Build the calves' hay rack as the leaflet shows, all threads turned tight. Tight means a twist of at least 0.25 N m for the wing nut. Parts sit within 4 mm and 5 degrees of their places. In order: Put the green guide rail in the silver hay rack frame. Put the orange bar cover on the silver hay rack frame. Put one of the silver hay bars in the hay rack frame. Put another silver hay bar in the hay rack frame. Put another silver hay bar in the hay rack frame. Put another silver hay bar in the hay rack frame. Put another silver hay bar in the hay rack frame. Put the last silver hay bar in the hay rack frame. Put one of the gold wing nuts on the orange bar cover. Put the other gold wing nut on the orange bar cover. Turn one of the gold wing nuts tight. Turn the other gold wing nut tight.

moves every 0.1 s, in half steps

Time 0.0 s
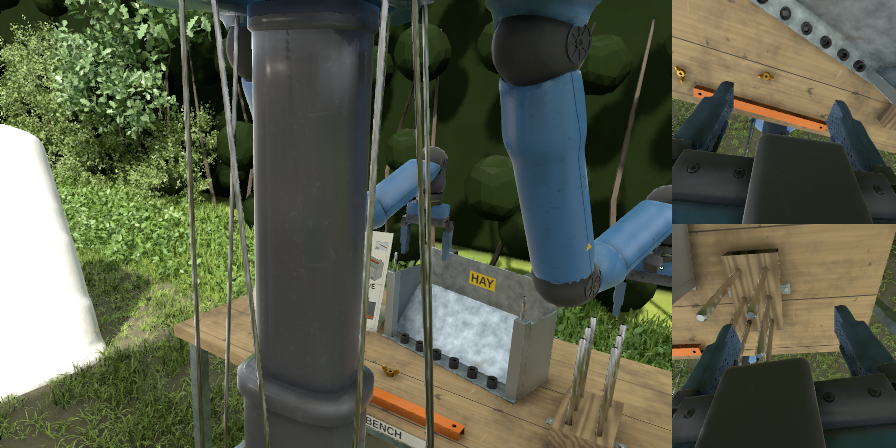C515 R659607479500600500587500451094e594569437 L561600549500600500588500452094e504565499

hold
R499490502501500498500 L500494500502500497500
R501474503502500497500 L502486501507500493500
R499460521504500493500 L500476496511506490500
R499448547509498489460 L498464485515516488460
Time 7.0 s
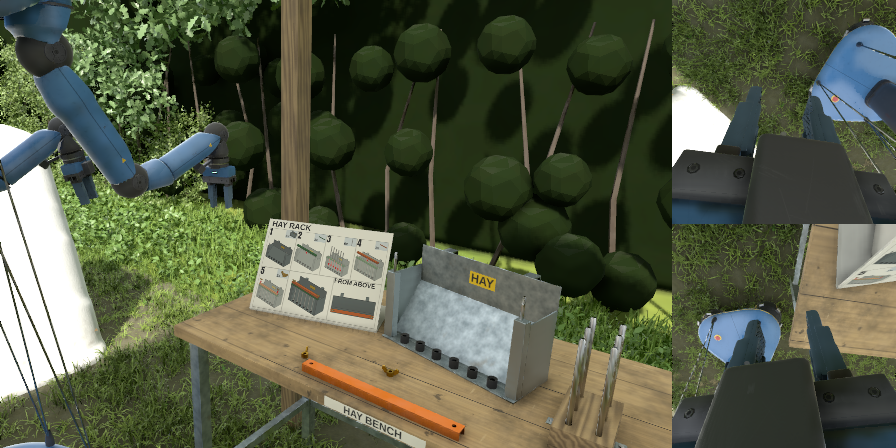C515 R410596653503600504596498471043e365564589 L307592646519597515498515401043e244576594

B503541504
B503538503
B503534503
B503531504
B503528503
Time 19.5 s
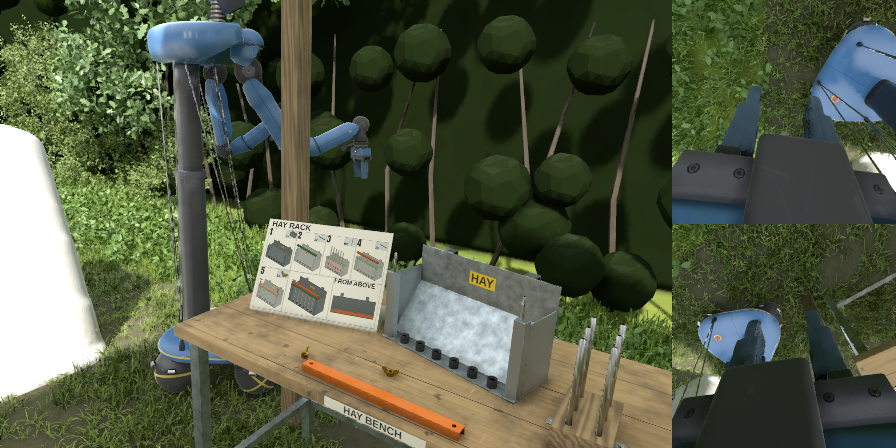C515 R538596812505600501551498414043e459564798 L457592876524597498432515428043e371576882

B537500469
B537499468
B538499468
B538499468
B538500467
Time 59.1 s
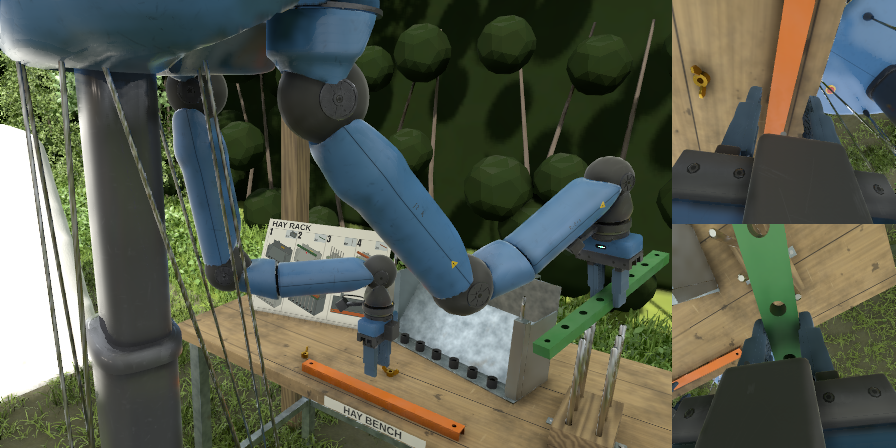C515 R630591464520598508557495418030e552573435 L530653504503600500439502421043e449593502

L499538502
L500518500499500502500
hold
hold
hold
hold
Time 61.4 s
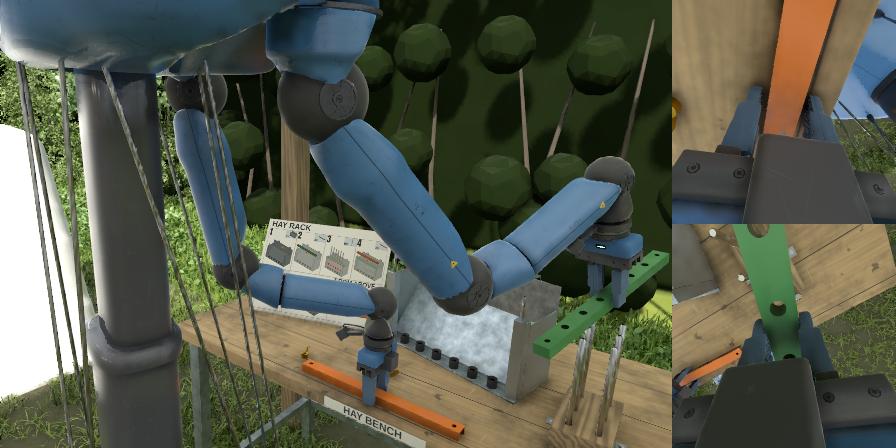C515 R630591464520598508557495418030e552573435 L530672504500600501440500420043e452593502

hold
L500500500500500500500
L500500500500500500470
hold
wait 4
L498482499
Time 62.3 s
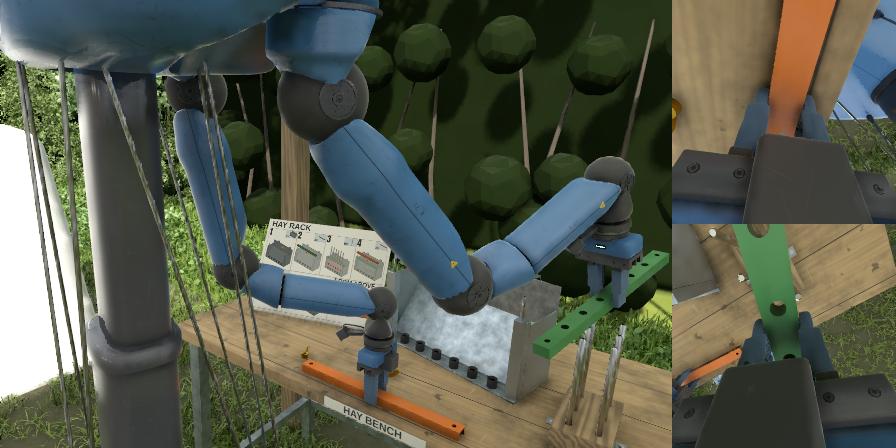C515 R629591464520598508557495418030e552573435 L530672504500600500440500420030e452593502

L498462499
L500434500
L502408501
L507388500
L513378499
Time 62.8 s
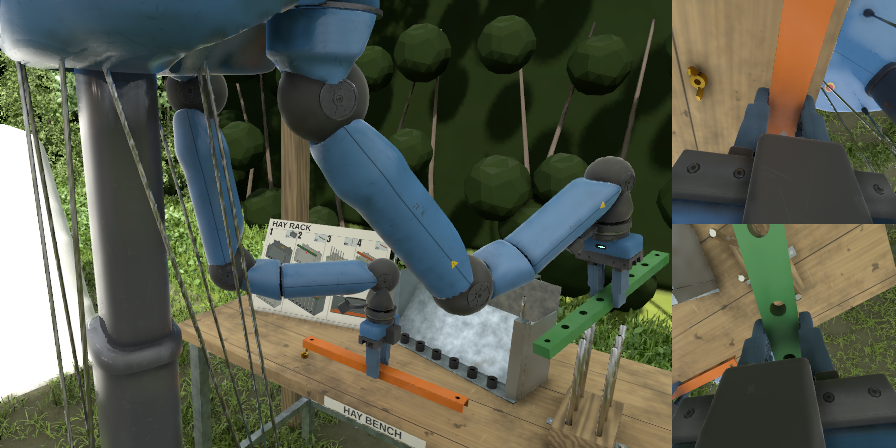C515 R630591464520598508557495418030e552573435 L530652504500600500440500420030e450593502

L520374498500502500500
L527376498501502498500
L542376498501502487500
L553380498500502474500
L568388498499502471500
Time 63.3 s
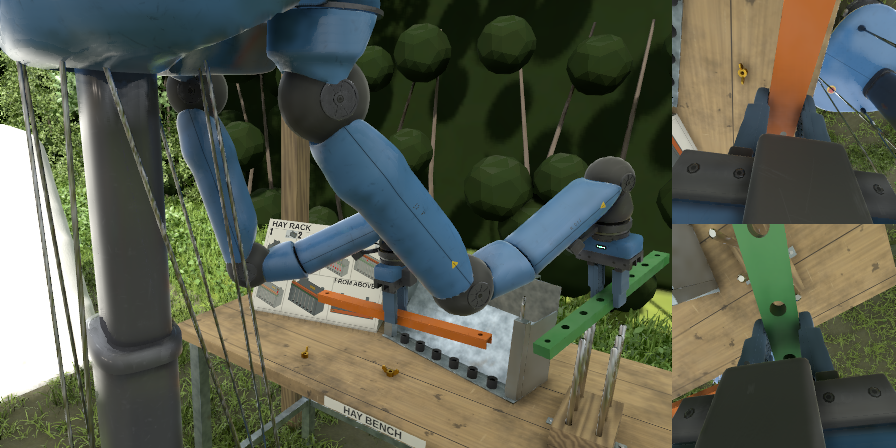C515 R630591464520598508557495418030e552573435 L540618504510599501439507421030e460591502

L578398497501502472500
L580414496501502479500
L575432497500502486500
L558452498499500490500
L537470497
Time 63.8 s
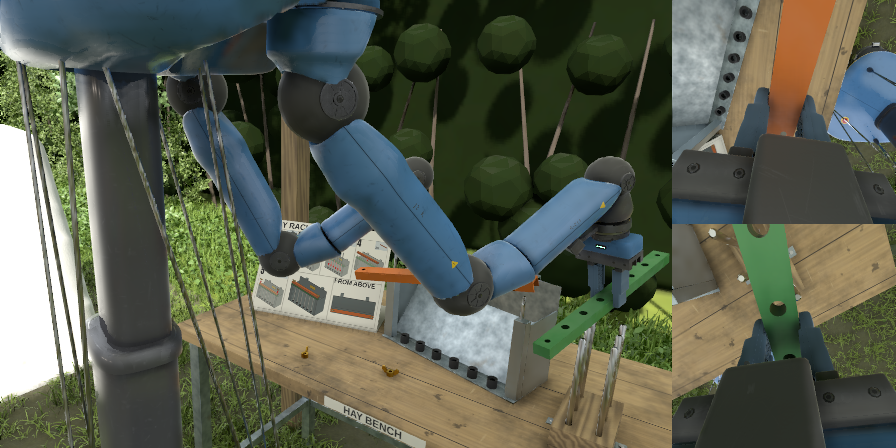C515 R630591464520598508557495418030e552573435 L560598504527596501440517422030e477584502

L515484498
L500492500501502498500
L497496501
hold
L496498502
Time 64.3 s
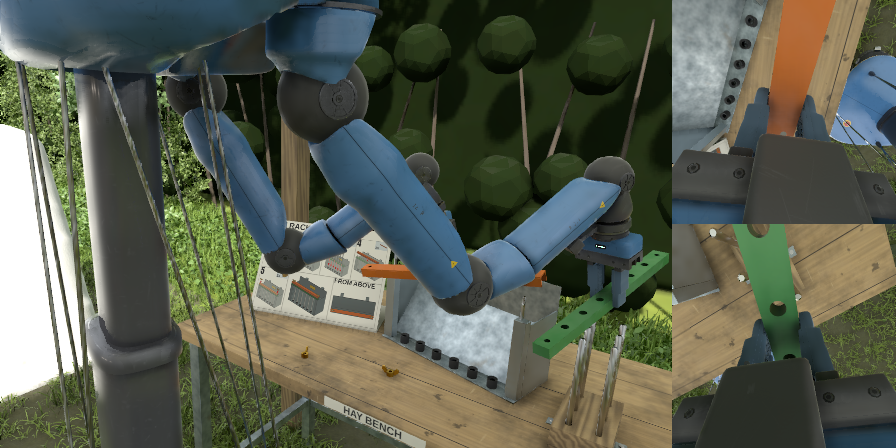C515 R629591464520598508557494418030e552573435 L563596503528596501439518423030e479583502

L490496512501500498500
L480496528502500497500
L464496550503500495500
L450496572506502494500
L439496589509502494500
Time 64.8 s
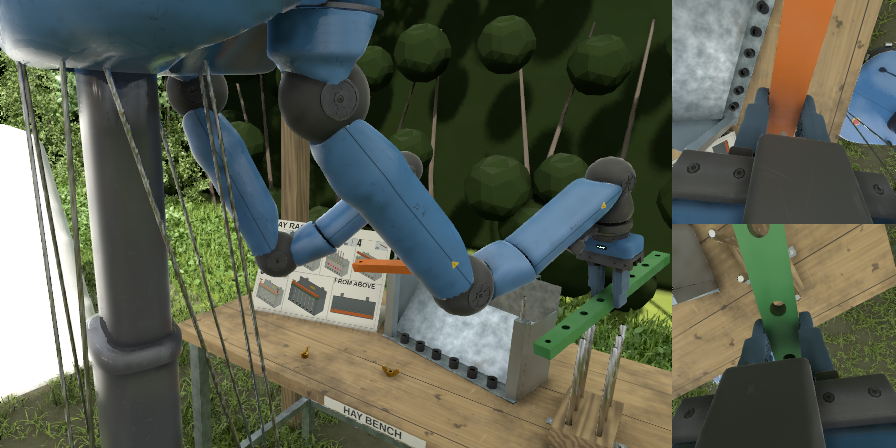C515 R630591464520598508557495418030e552573435 L556596514531595503439523424030e472586506

R496494502 L432498601511502493500
R491496511501506498500 L430498605514502497500
R483496523501512498500 L430498605514502500500
R473498540501522498500 L429498606513502501500
R463500559503530499500 L427496605515500502500
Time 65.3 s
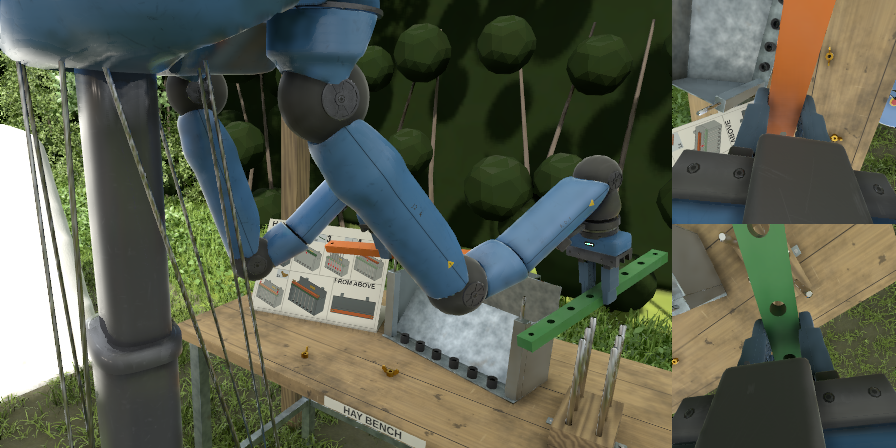C515 R627591468521597507551495414030e550574437 L539596540535593512438532428030e458591511

R450500580504540500500 L426496607516500505500
R443500591506546501500 L426498607515502507500
R440500599511548502500 L426498607514500509500
R439502601512548503500 L427498605512500510500
R437502600512550507500 L428498603510502511500
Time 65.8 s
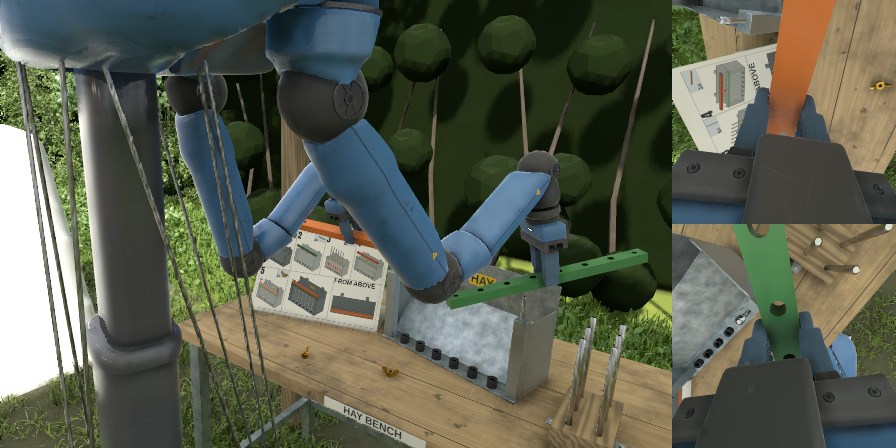C515 R611593495522597504506502400030e543574449 L516596572529593524435537434030e453591517

R436502599512550510500 L428496603509502513500
R436502599510550514500 L427496605509500513500
R437500597507548516500 L427498605506500513500
R438500595501548517500 L425498604503502514500
R436500594498548518500 L426496602501502513500
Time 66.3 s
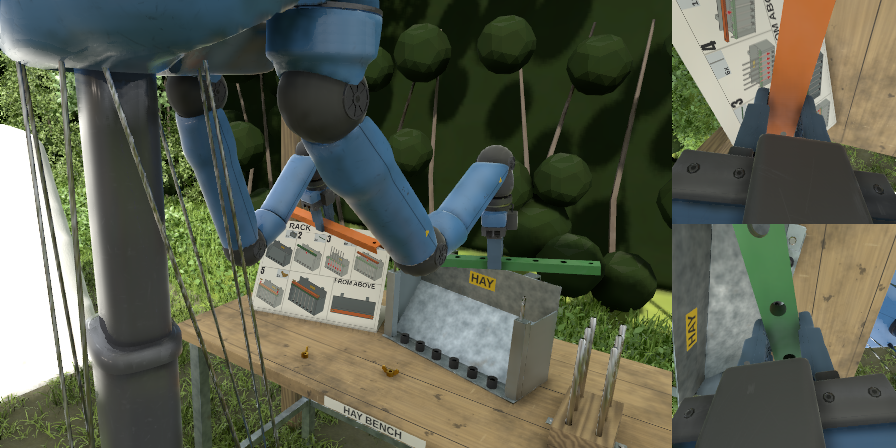C515 R594595522510599502457506410030e540566464 L496596601518594528429532438030e452588529

R437500593499548516500 L434496593500502512500
R442502589499546513500 L444496578498502511500
R451516573500538507500 L458496556
R464530553503528502500 L473496535500500504500
R481536526503516502500 L488494516
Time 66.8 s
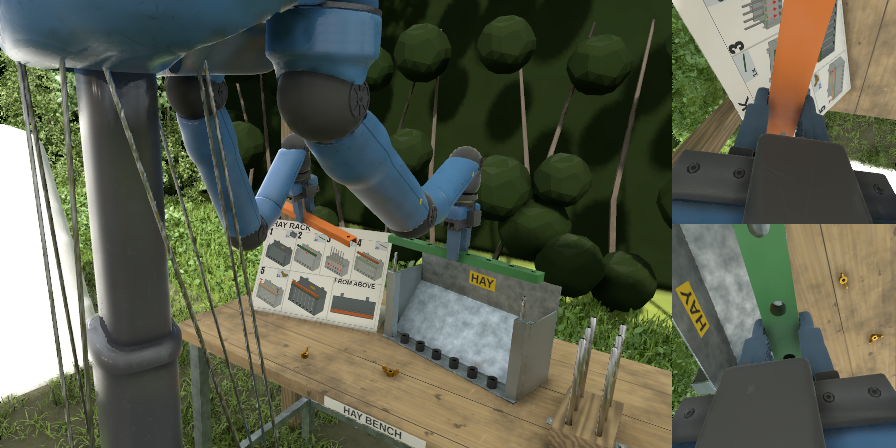C515 R579600544500600499425499434030e537555478 L483596620511596526426526438030e451584542

R497530505
R502518497
hold
hold
hold
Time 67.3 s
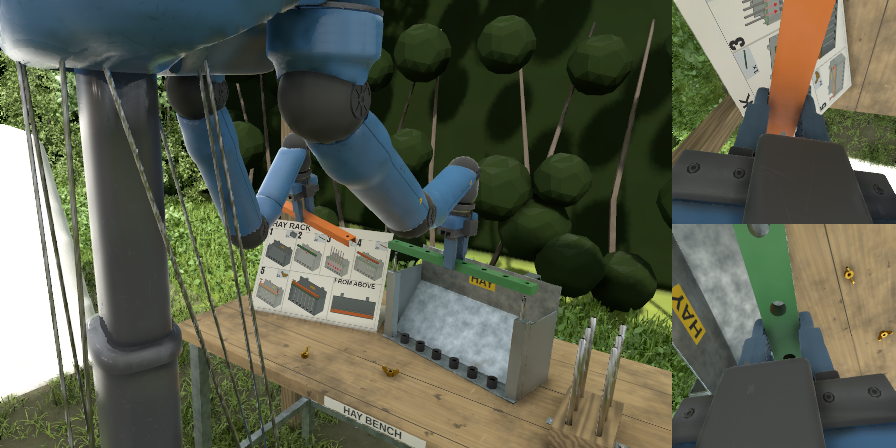C515 R579605545499600500424499435030e537554478 L483596620511596526426525438030e451583542

hold
hold
hold
R500494496
hold
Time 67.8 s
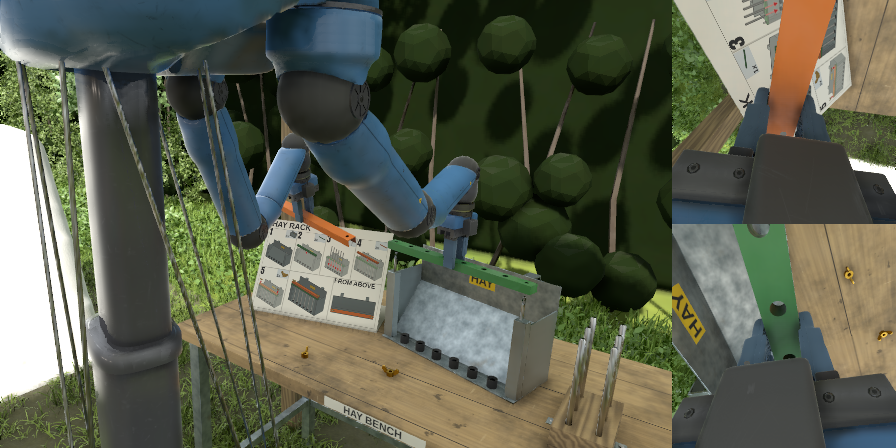C515 R579604545500600500424499435030e537555478 L482596620511596526426525438030e451583542

R499496497
hold
hold
R498502499501502498500
R499508502
R499512502
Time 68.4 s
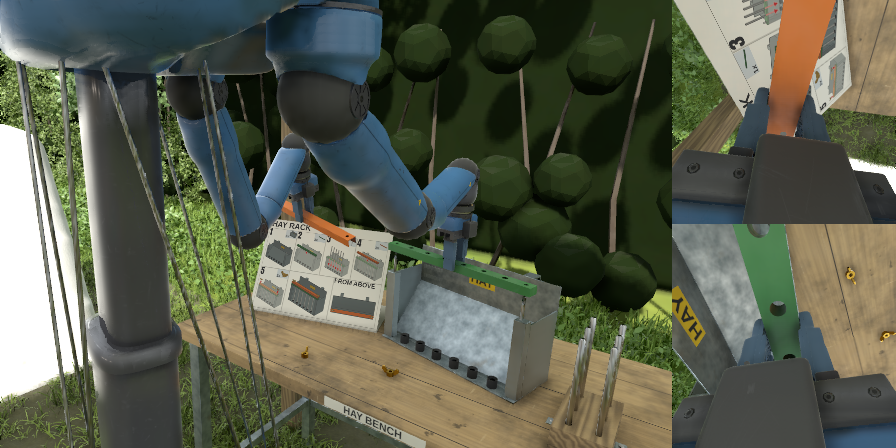C515 R579606545500600500423500436030e537555477 L482596620511596526426525438030e451583542

R499512502502500501500
R498518499
R499524497
R499530497
R498534499
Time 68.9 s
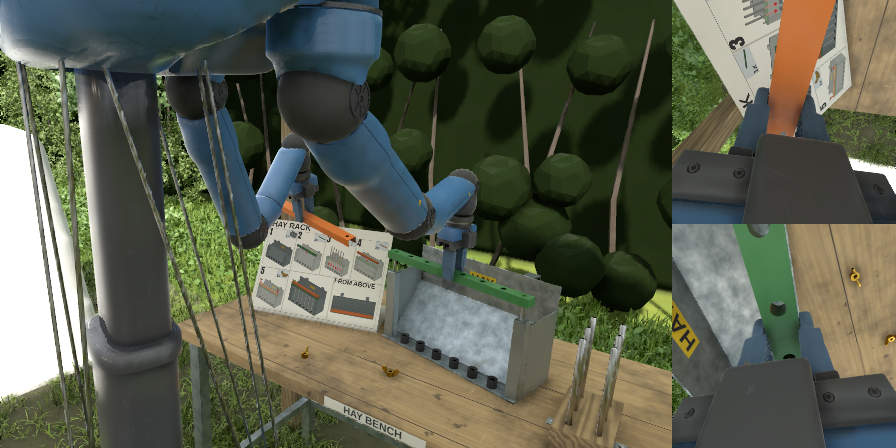C515 R579613545499600500423500436030e537555477 L482596620511596526426525438030e451583542

R498534499
R498532499
R498522499
R499512497
hold
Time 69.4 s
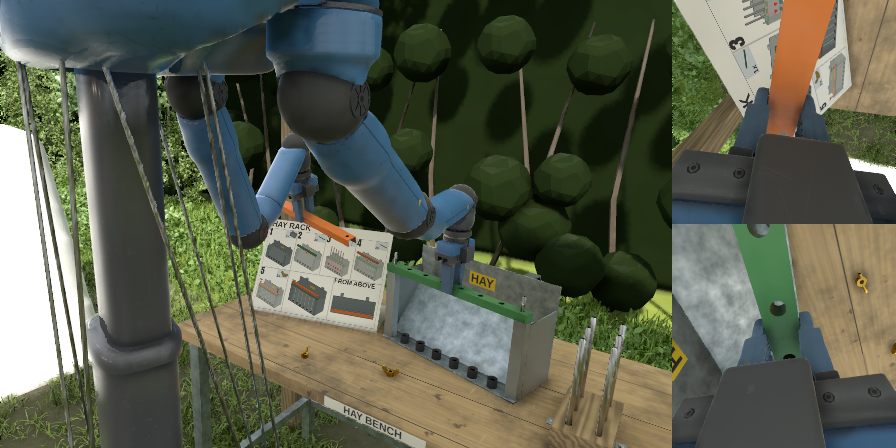C515 R579621545500600500423500436030e537555477 L483596620511596526426525438030e451583542

R498498499
hold
hold
R498500499500500500520
hold
hold
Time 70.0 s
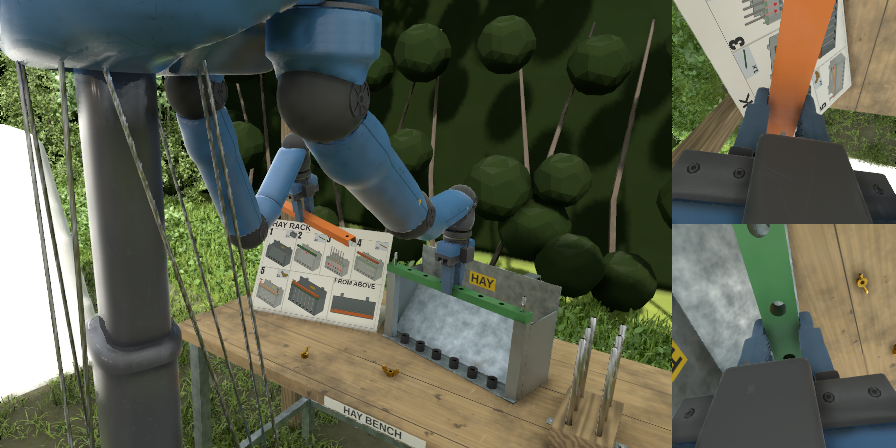C515 R579622545500600501423500436030e537555477 L482596620511596526426525438030e451583542

hold
hold
R501500498
R501496498
R501482498
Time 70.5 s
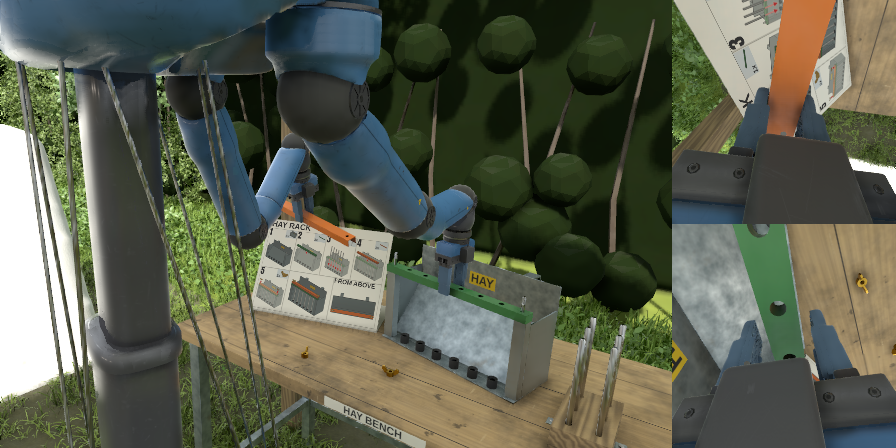C515 R579621545500600501423500436050e537555477 L482596620511596526426525438030e451583542

R500464496
R509444482498492496500
R520434461493484493480
R536454431487472487500
R551480407483460482500
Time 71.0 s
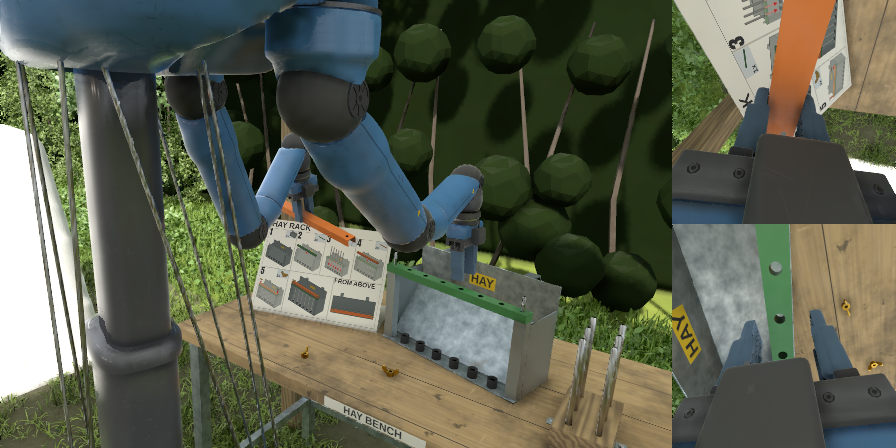C515 R585608535508600495435501424049e536560473 L482596620511596526426525438030e451583542

R558492397481454478500
R562492395483452475500
R562492397485452474500
R562492397486452473500
R561492399490452470500
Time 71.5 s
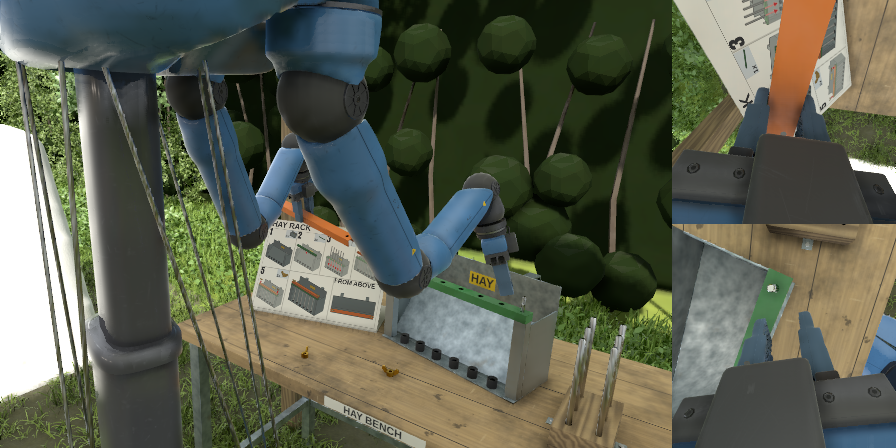C515 R602606507535593492476501403030e533575456 L482596620511596526426525438030e451583542

R560490401493454470500
R561490403495454471500
R561490406499454471500
R559490407502454471500
R556490410504454472500
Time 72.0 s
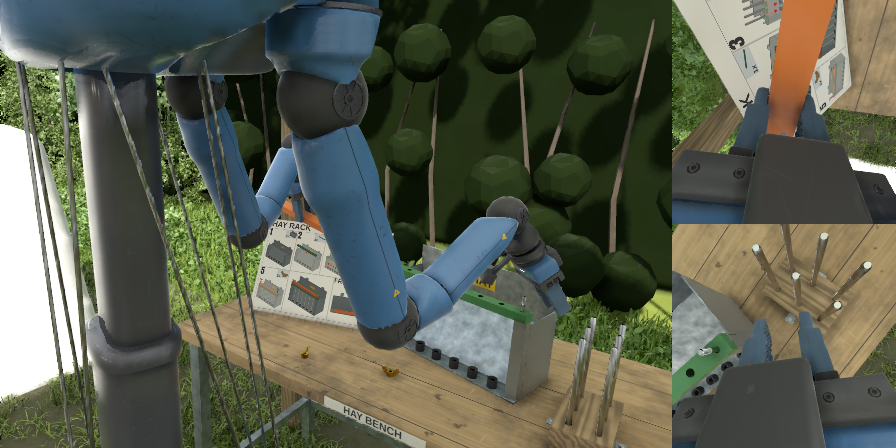C515 R619603481559580513520501402030e525588434 L482596620511596526426525438030e451583542

R549498422504458474500
R538512436506466480500
R522534462503482488500
R507550485501494494500
R501546498
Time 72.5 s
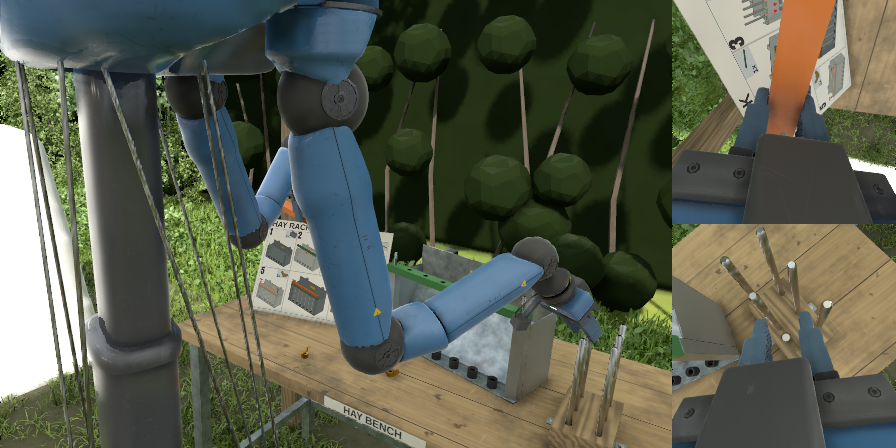C515 R626611469564571528540500408030e518591423 L482596620511596526426525438030e451583542

R500530500500500500470
R498514499 L498498499
hold
hold
R500500500
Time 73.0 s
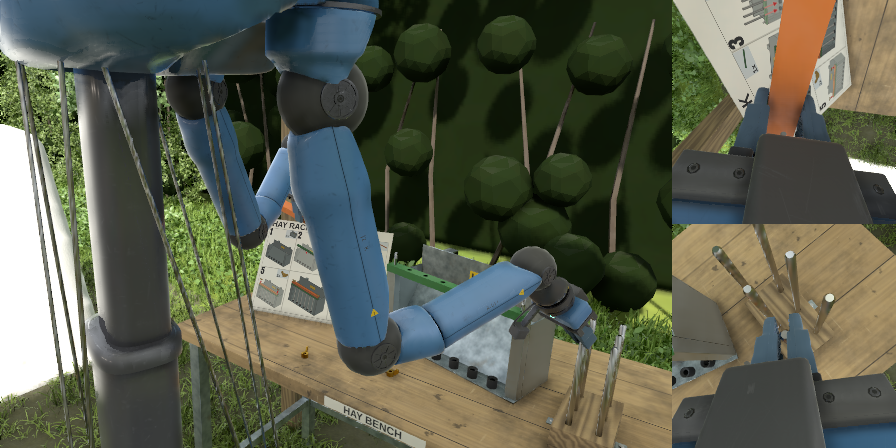C515 R626614469564571528540500408011e517592422 L482596620511596526426525438030e451583542

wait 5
R500502500
hold
hold
R500486500
R501466498
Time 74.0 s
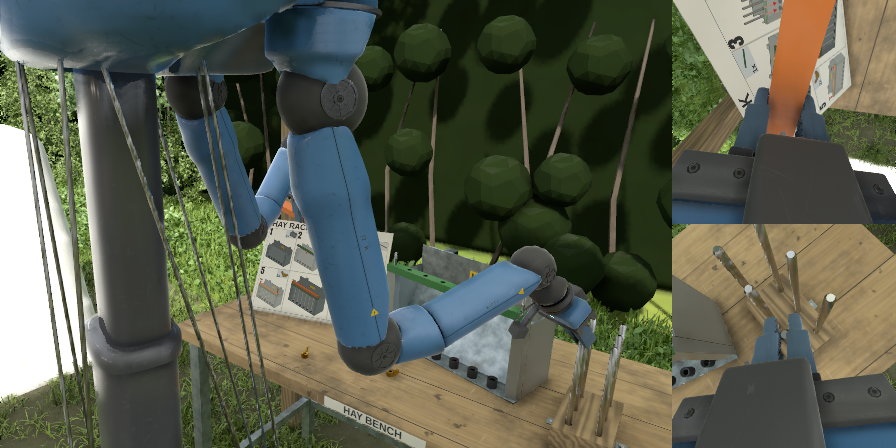C515 R625613470564571528540500408011e517592422 L482596620511596526426525438030e451583542

R503444499
R499428502
R492408509500498500500
R483394523500494500500
R468398551500488500500
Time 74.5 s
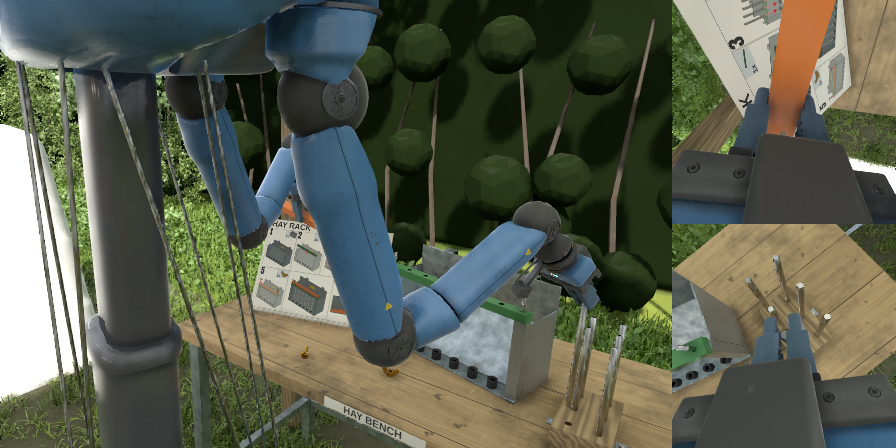C515 R624592472563572529542500409011e524589426 L482596620511596526426525438030e451583542

R455408576500484500500
R447414585500482500500
R445416588501480498500
R445416588501480498500
R443418587500480500500
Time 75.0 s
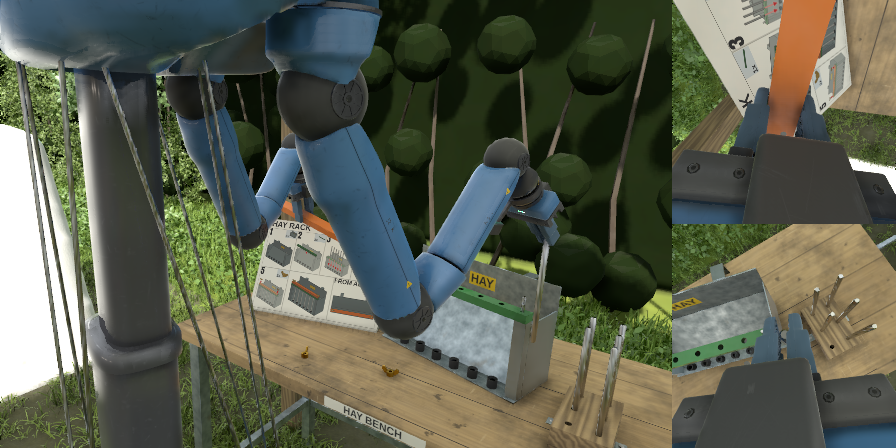C515 R610568495558571539556500417011e532584439 L482596620511596526426525438030e451583542

R443422587500480500500
R441426590500480500500
R438434595500478500500
R436442599500478500500
R433454602502478501500
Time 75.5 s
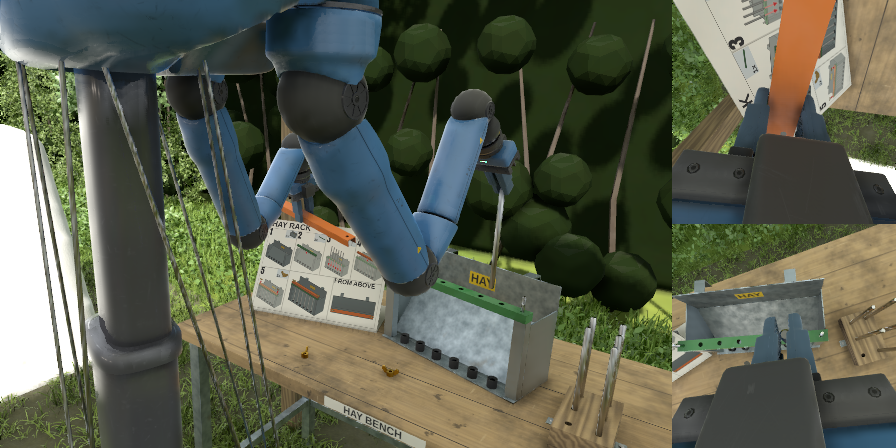C515 R593549520549572549571499430011e535573458 L482596620511596526426525438030e451583542

R430466605502476501500
R429478606500474500500
R427488608500474500500
R427500608500476500500
R427510608500476500500
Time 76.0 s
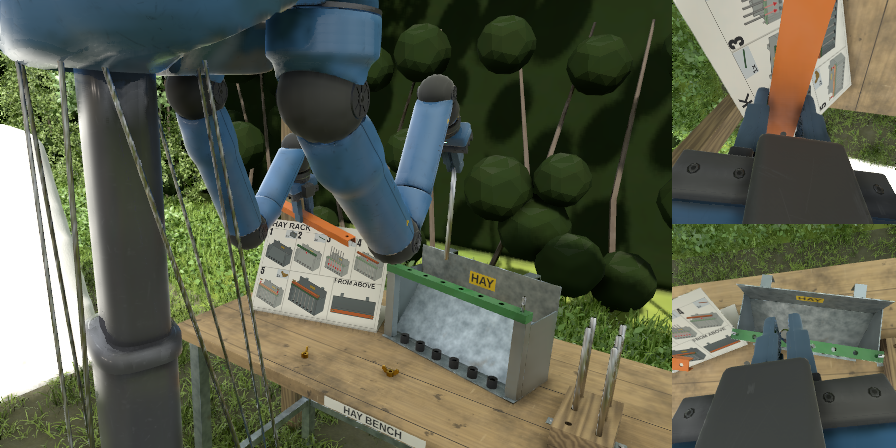C515 R573544551536572559586500448011e529565473 L482596620511596526426525438030e451583542

R429514606502476501500
R431516598502476501500
R450534572500482500500
R471552543501490498500
R487552518
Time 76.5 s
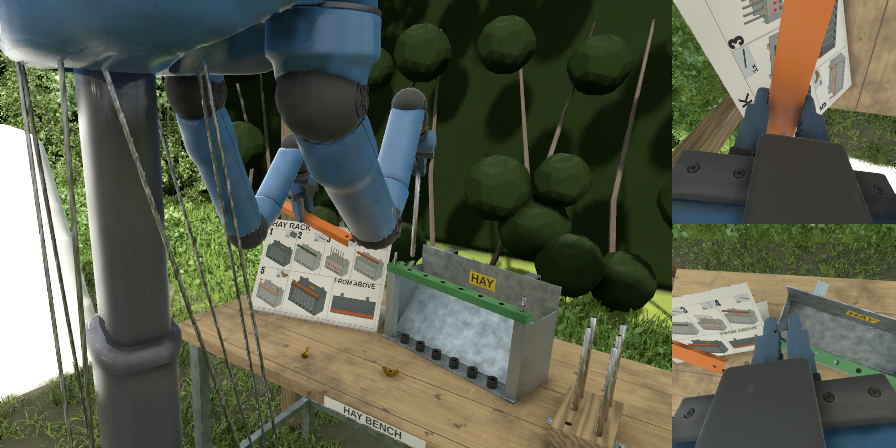C515 R557553574525573564593500464011e522562479 L482596620511596526426525438030e451583542

R497540501502498501500
R503522495
R502506497
hold
hold
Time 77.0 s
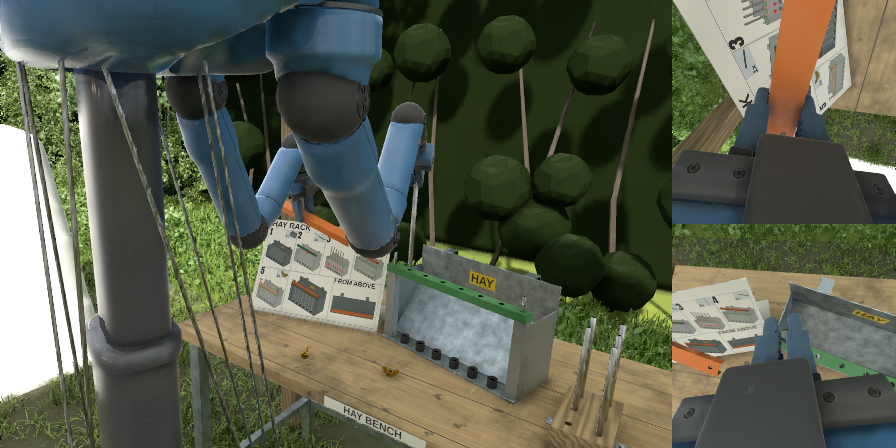C515 R557558574524572565594500465011e521565477 L482596620511596526426525438030e451583542

hold
hold
R499496497
hold
hold
hold
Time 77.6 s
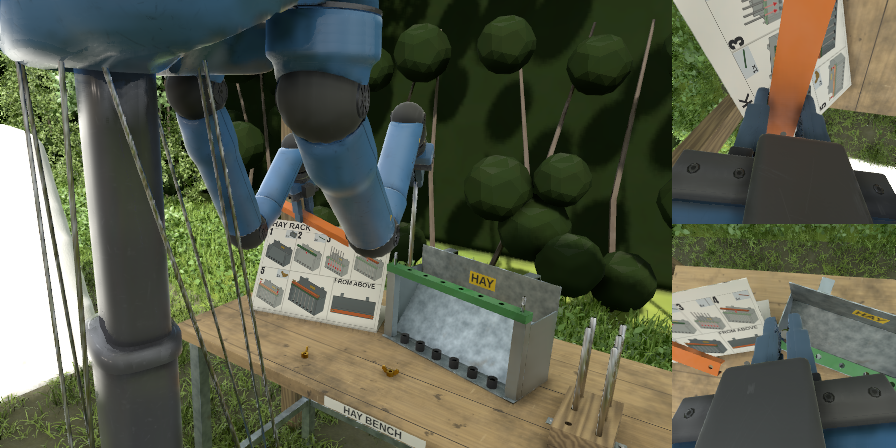C515 R557558574524572565594500465011e521564477 L482596620511596526426525438030e451583542

R500508500
R500518500
R500526500
R499532497
R498550496
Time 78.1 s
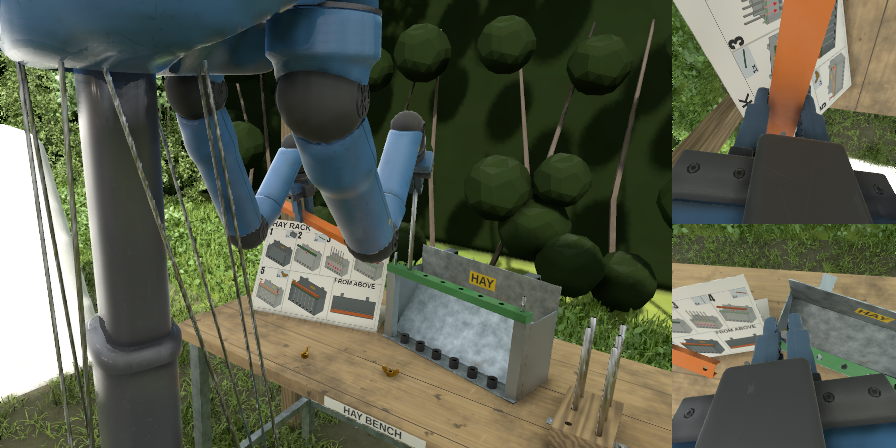C515 R557564574524572565594500465011e520567475 L482596620511596526426525438030e451583542

R498568496
R499578497
R500582496503500499500
R500582496
R499582497500500500500
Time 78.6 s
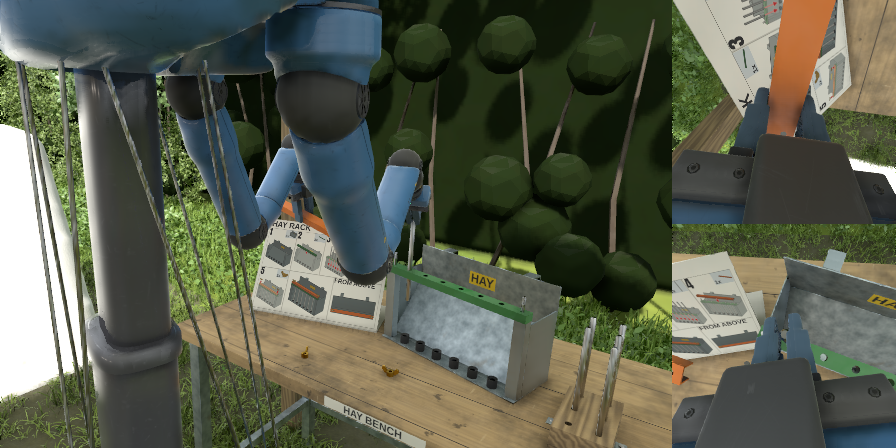C515 R557585574524571566594500465011e517575466 L482596620511596526426525438030e451583542

R498580499
R498580499
R499574497
R499562497
R499548497
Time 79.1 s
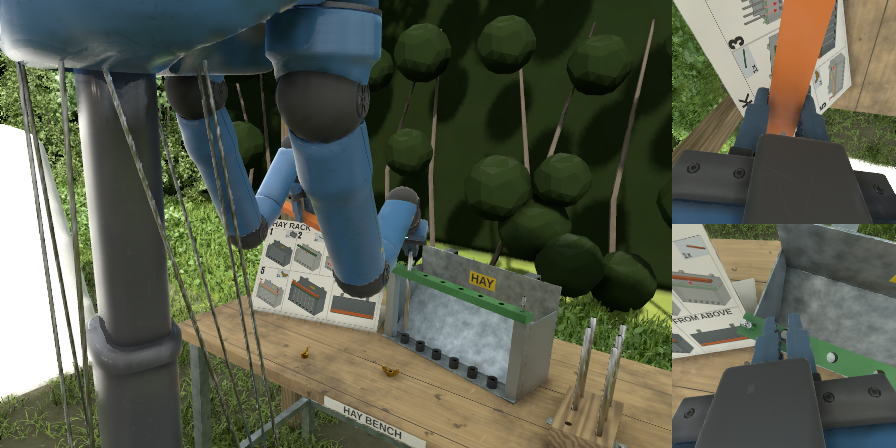C515 R557607574524572566594500465011e515578462 L482596620511596526426525438030e451583542

R499536497
R498528499
R498526499500500500519
R498516499
hold
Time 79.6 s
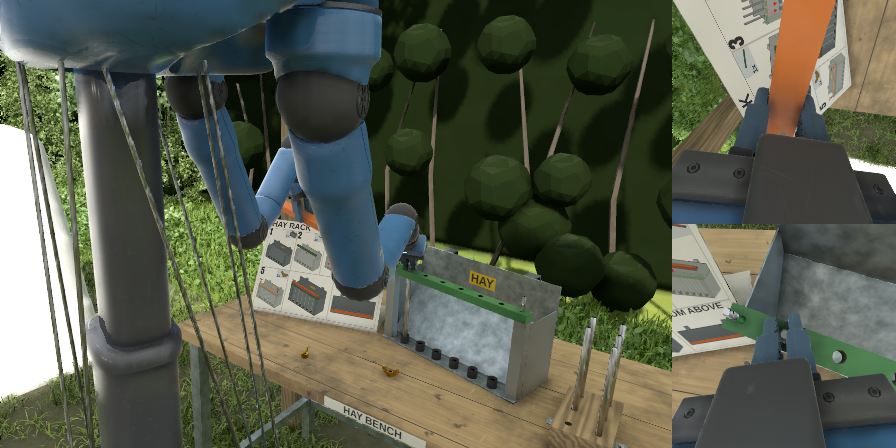C515 R557615574524572566594500465013e515579461 L482596620511596526426525438030e451583542

hold
hold
hold
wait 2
R501482498
R503462495
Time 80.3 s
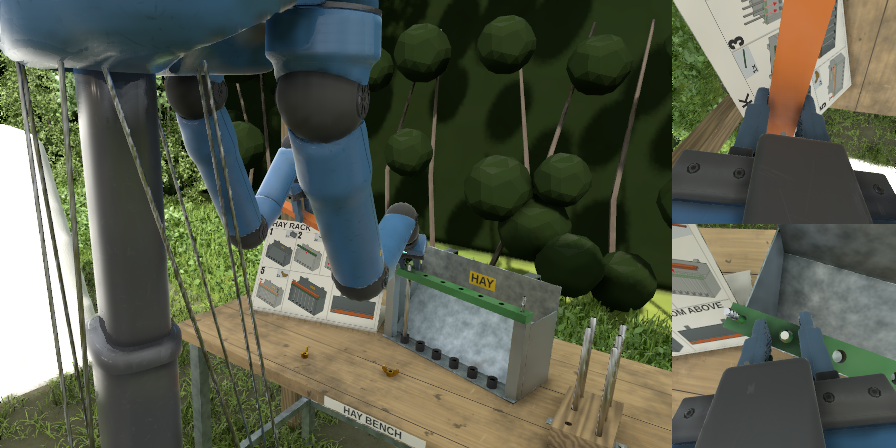C515 R557614574524572565594500465030e515579461 L482596620511596526426525438030e451583542

R513442480500504500500
R529436457500510500500
R553458427500516500500
R572486401500522500500
R579498389500526500500
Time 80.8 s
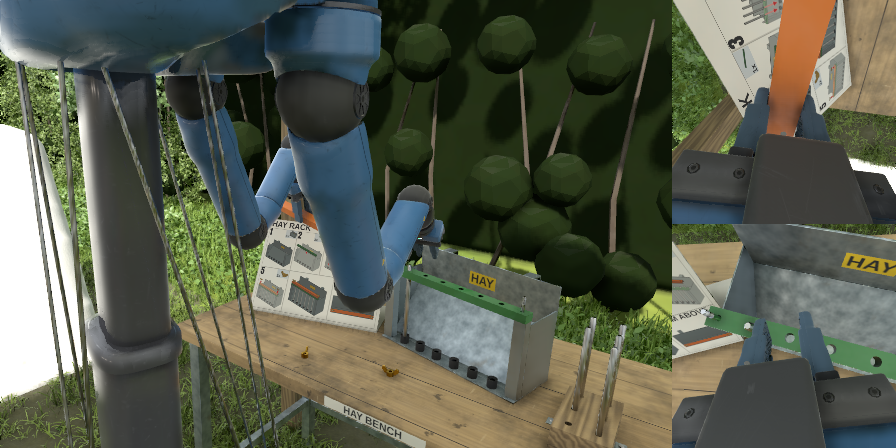C515 R568602559531572562589500455030e516583453 L482596620511596526426525438030e451583542

R580500387500526500500
R579500389500526500500
R576500390498526499500
R576500390499526497500
R577500388501524498500
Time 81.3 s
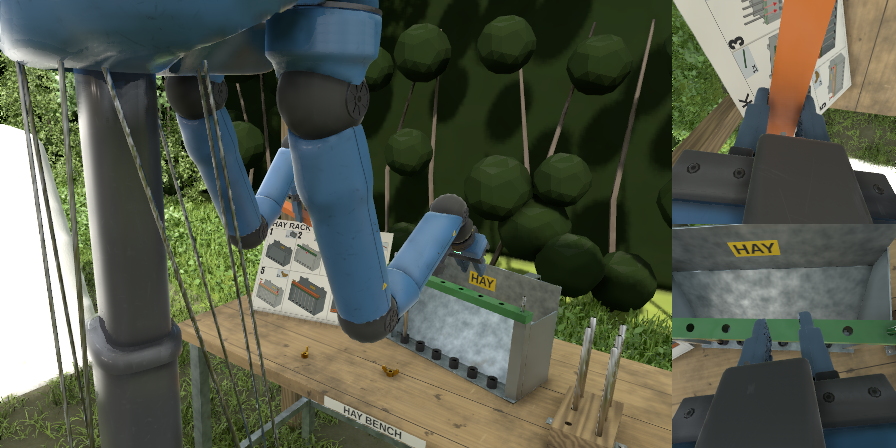C515 R590602529546571553575500434030e517589439 L482596620511596526426525438030e451583542

R578498386500524500500
R579498389500526500500
R579500389498526499500
R577500388498526499500
R576498390500526500500
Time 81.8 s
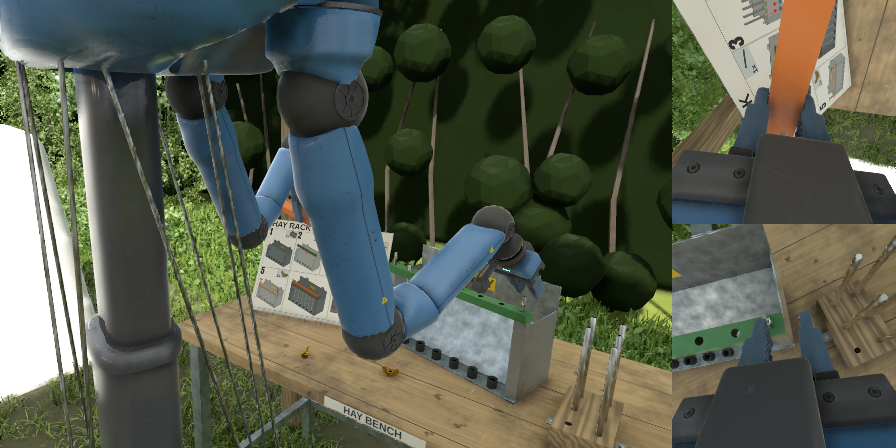C515 R612602498557571541558500419030e519590430 L482596620511596526426525438030e451583542

R576498390500526500500
R576498387498526499500
R575500389498526499500
R568508399500522500500
R559520414500520500500
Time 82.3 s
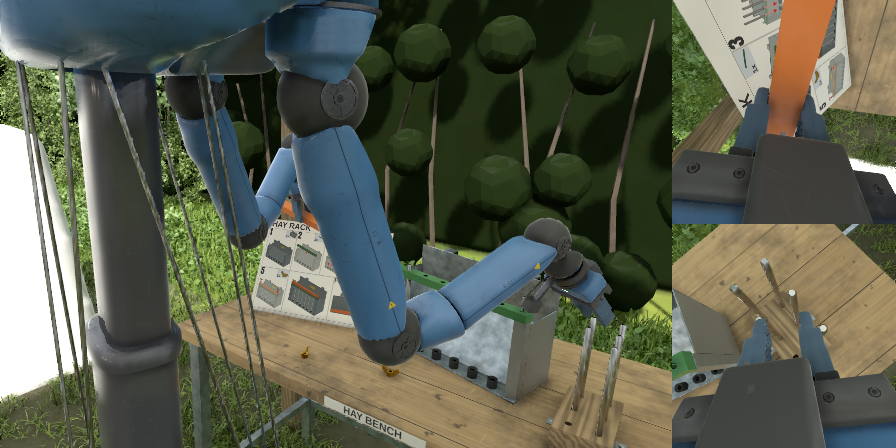C515 R632602468565572527538500407030e525589425 L482596620511596526426525438030e451583542

R535538449
R512550481498504499500
R499544497
R497530501501502498470
R497516501
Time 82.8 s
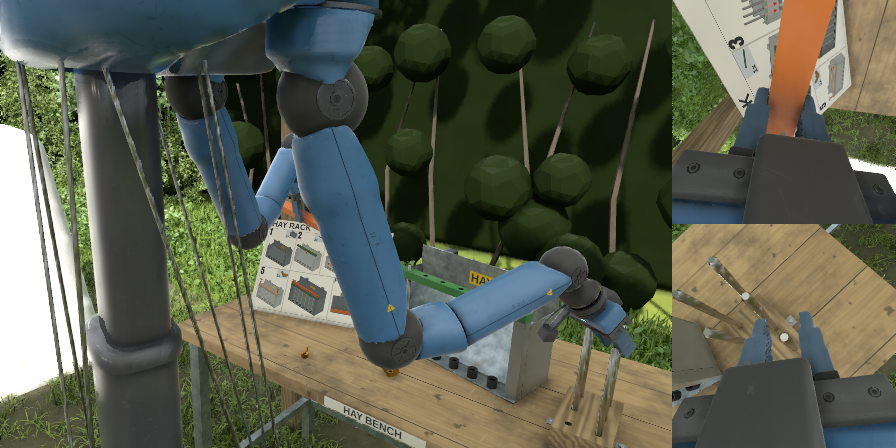C515 R637613461567571523532500405030e524590423 L482596620511596526426525438030e451583542

R500506500500500500500
hold
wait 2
R498498499
hold
hold
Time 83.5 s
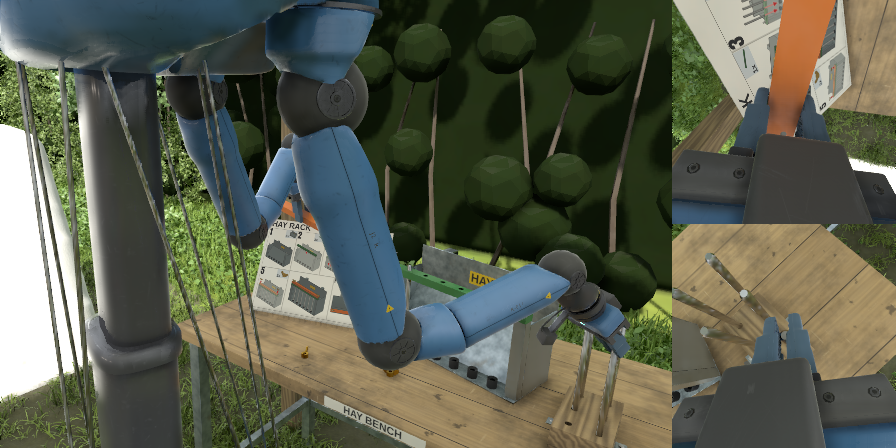C515 R637614461566571523532500405011e524590423 L482596620511596526426525438030e451583542

R500482500
R500462500
R498444499
R498428499
R496406507500498500500
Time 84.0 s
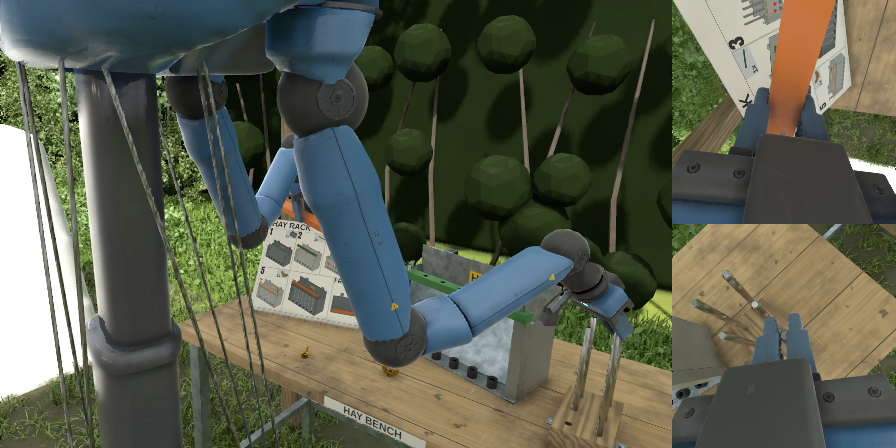C515 R637602461566571523532500405011e527589424 L482596620511596526426525438030e451583542

R488392519500496500500
R473390540500490500500
R460396560500486500500
R453400572500484500500
R450404575500482500500
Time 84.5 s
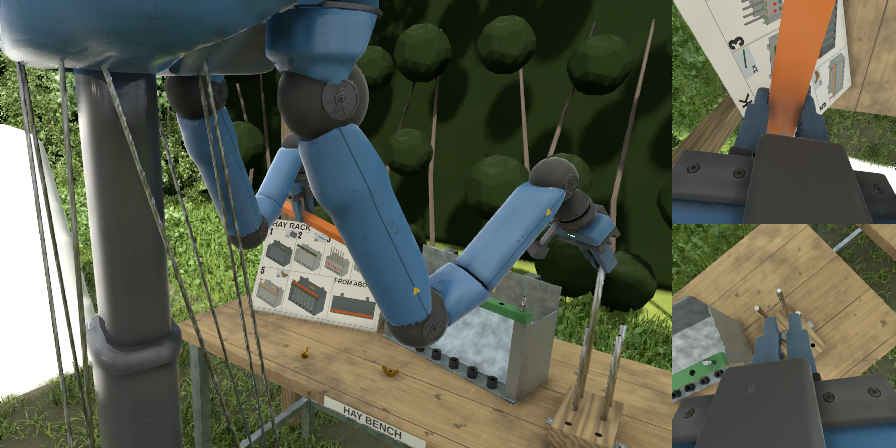C515 R629574474564572529541500409011e536584431 L482596620511596526426525438030e451583542

R446412579500482500500
R441420586500480500500
R437430593500478500500
R434438598500478500500
R432450601500476500500
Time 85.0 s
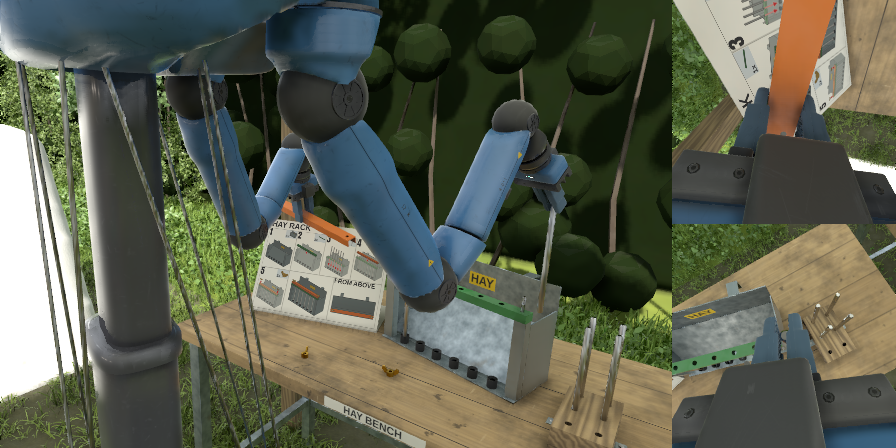C515 R612553498557572540558499418011e542576447 L482596620511596526426525438030e451583542

R428462603502476501500
R426476607502476501500
R426486607500474500500
R426492607500474500500
R424496606500474500500
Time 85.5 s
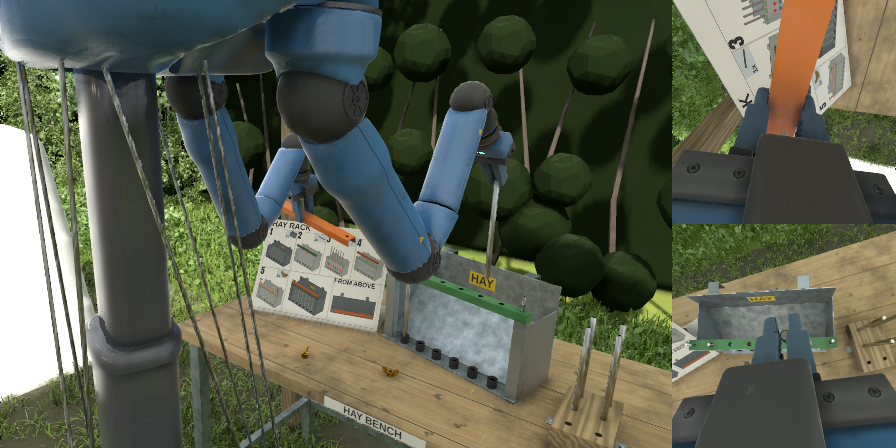C515 R592547528546572552575499434011e536570462 L482596620511596526426525438030e451583542

R424496606502474501500
R424498606502474501500
R424498606500476500500
R428504599500478500500
R446526575500482500500
